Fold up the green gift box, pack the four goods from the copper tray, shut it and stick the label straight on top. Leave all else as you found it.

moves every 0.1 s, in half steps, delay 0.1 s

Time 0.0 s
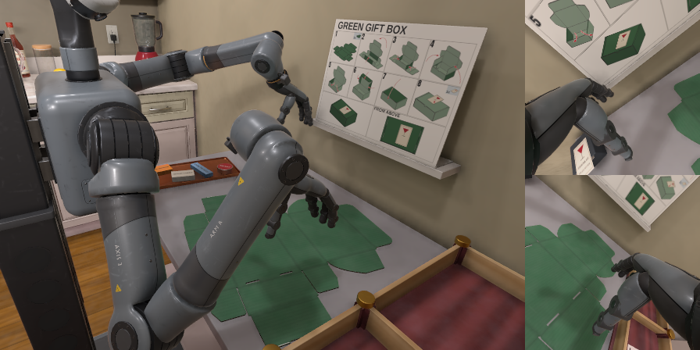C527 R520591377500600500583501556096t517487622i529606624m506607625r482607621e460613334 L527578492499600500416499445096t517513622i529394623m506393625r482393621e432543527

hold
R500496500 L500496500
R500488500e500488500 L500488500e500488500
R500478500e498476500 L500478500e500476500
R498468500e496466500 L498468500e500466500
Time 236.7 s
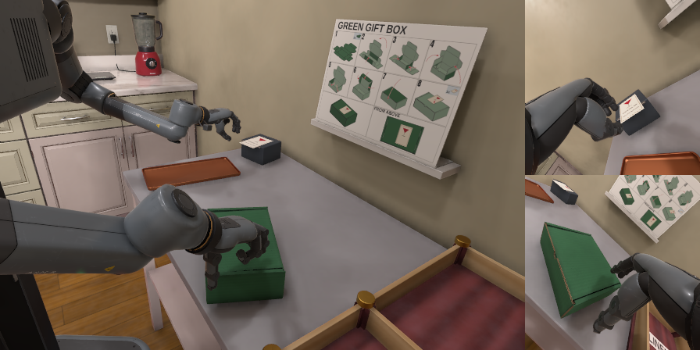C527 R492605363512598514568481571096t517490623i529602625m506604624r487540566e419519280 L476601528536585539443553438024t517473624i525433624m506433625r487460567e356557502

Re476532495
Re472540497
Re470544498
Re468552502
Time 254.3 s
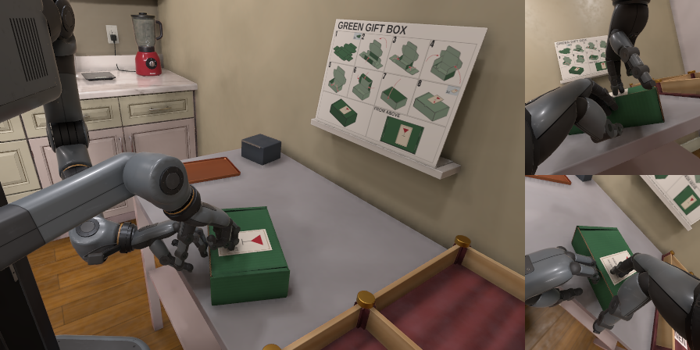C527 R474611377494600493573509568096t517490623i528600625m506605624r487540566e399564299 L468622385574565486436564457027t517475623i526431625m506432624r487460566e373580454

R527480524m500496501
R564482540m500501500 Lm500499500
R581492548m500502500
R582494551m500503500 Lm500499500
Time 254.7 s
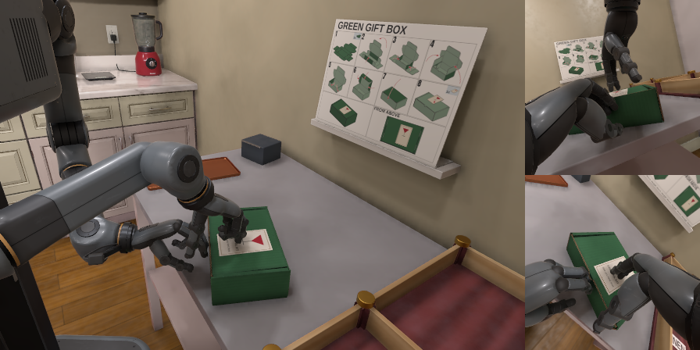C527 R485608384492599492573511568095t517490623i528600625m506602625r487540566e410564306 L468622385574565486436564457027t517475623i526431625m506431624r487460566e373580454

R571500543
R543516524
R509524505
R473516493
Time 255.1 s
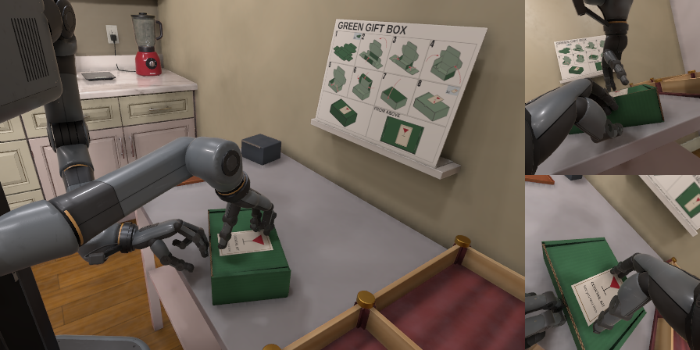C527 R495609390492599492573511568096t517490623i528600625m506603625r487540566e418563314 L468622385574565486436564457028t517475623i526431625m506431624r487460566e373580454

R445512487m500501500
R435510484 Lm500501500
R437510486m500497500
R437510486m500496501
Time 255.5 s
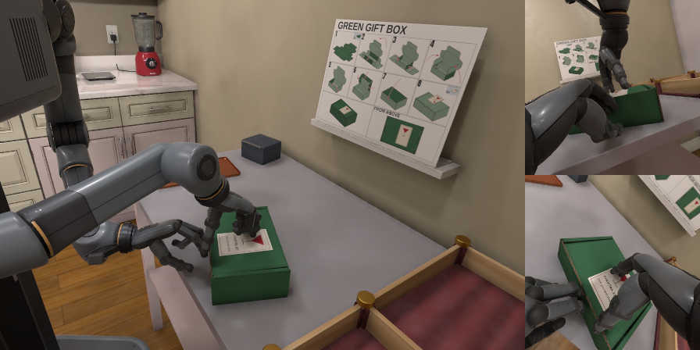C527 R483610387494600493573509568096t517490623i528600625m506607624r487540566e409566308 L468622385574565486436564457027t517475623i526431625m506432624r487460566e373580454

R437510484m500495501
R437510484
R445510487m500494501
R467510492 Lm500499500
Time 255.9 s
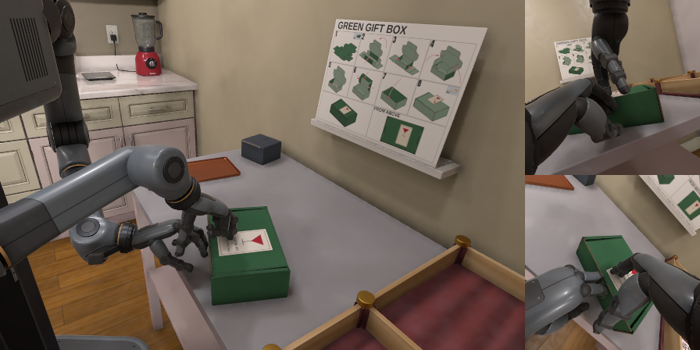C527 R471611385494600494573509568096t517490623i528600625m506606624r487540566e399567303 L468622385574565486436564458027t517475623i526431625m506432624r487460566e373580454

Rm500494501
R496508498m500494502
Rm500494502 Lm500498501
R497500496m500494502 L494498503t500505500i500496499m500493501
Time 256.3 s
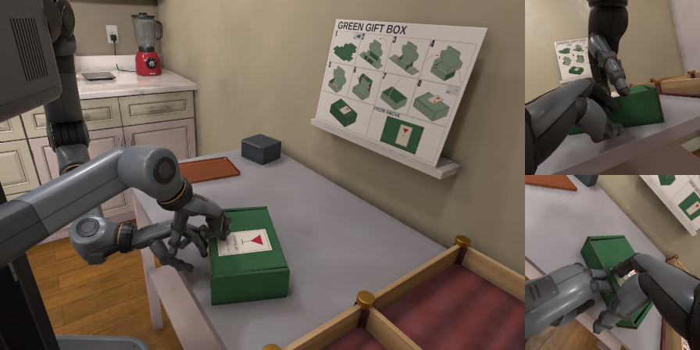C527 R470611385494600494573509568096t517490623i528600625m506605624r487540566e398567303 L468622385574565486436564458027t517475623i526431625m506432624r487460566e373580454

R497480490 L476492515502502502500t500510501i501490500m500486501
R503464474500502502500 L468484534501504504500t500514500i501487500m500484500
R515466447502502498500m500502500 L474472563503506506500i501490500m500491499e450486564
R524478420502502496500m500504499 L483462587507508509500
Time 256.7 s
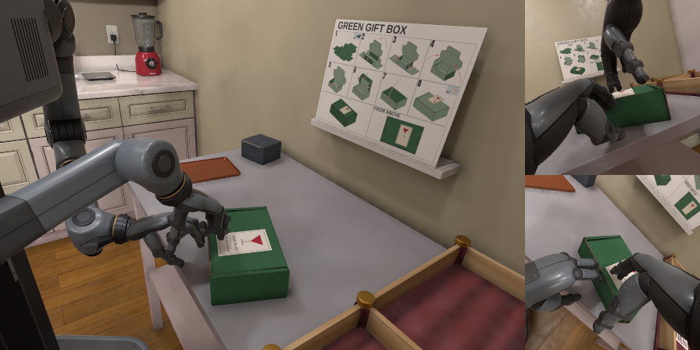C527 R471606381493600494574509567094t517490623i528600625m506600626r487540566e399565301 L463620391572567485433562459050t517486624i527420625m506418625r487460566e368580459

R532486405504502497500m500504499 L490456596509510509500
R535490399505502495500 L494456598509510509500
R535492398505504495500 L494456600509510511500
R529492413503504494500 L494454600509510511500
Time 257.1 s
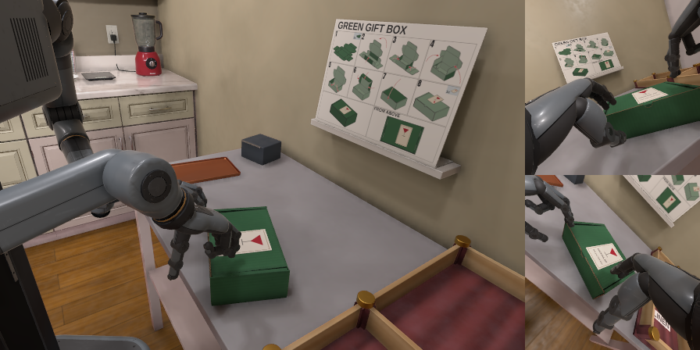C527 R478603360497600497575504566096t517490623i528600625m506604625r487540566e393557290 L461610412565574484426559469056t516489623i527417625m506417624r487460566e357573478

R516496456 L494454600507510509500
R503500488500500500500 L494462584507508509500
L497480544
L501496510
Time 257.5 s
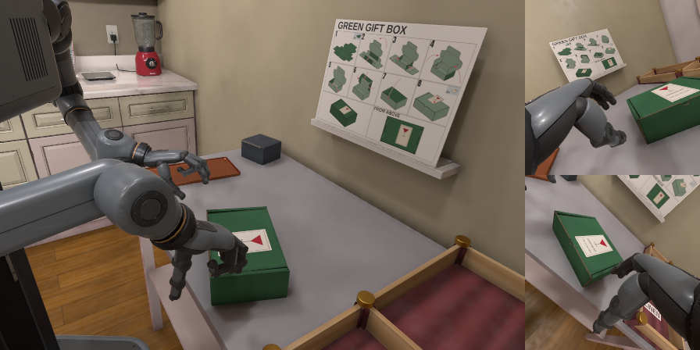C527 R481602351498600498576502565096t517490623i528600625m506604625r487540566e391552285 L459602432558580483419555478056t516490623i527417625m506417624r487460566e351560496

hold
L500500498
hold
L500500502
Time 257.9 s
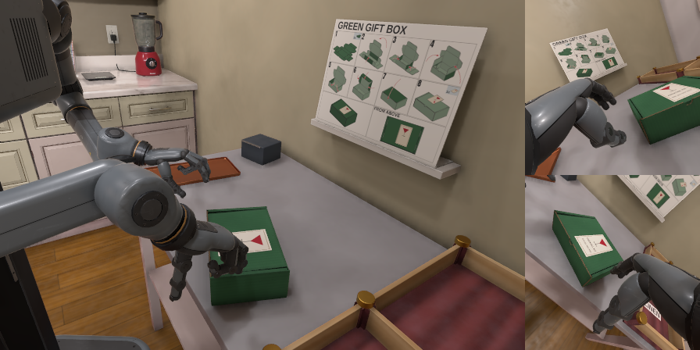C527 R481602351498600498576502565096t517490623i528600625m506604625r487540566e391552285 L459602432558579484419555478056t516490623i527417625m506417624r487460566e350559497

R500500504 L500500502
hold
hold
hold
